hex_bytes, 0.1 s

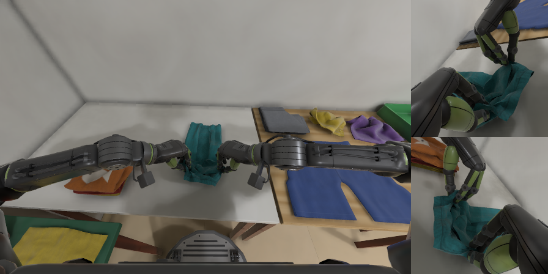R 52 433 249, -26 96 2, -72 -21 66, 1, tips 16 30 124, 22 46 124, 5 48 126, -13 47 122, -27 49 109. L -67 432 249, 27 96 1, -72 21 -66, 0, tips 15 -38 125, 21 -52 126, 4 -53 126, -12 -44 120, -28 -48 109. Base. Camera 1298, 0 75 66, 100 0 0

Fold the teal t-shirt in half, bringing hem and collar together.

7CB8377B77FF7FD82AFFF8008008008008008008008008008008008008008008007D47BF7C77F47EC7F3FFF800800800800800800800800800800800800800800800800800800
